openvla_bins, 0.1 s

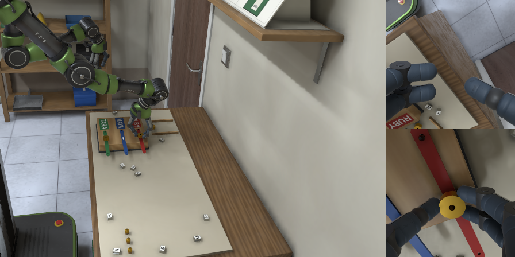R -235 24 1648, -9 86 50, 99 10 0, 17, tips 0 -18 145, 12 15 146, -12 18 146. L -473 -309 1892, -7 86 50, 38 -44 81, 26, tips 0 22 129, 12 -21 131, -12 -21 131. Base. Camera 957, 10 -86 -51

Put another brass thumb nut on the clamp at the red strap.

128 128 128 124 162 149 5 128 128 128 128 128 128 128 128 128 128 128 128 128 128 128 53 128 128 128 128 128 128 128 128 128 128 128 128
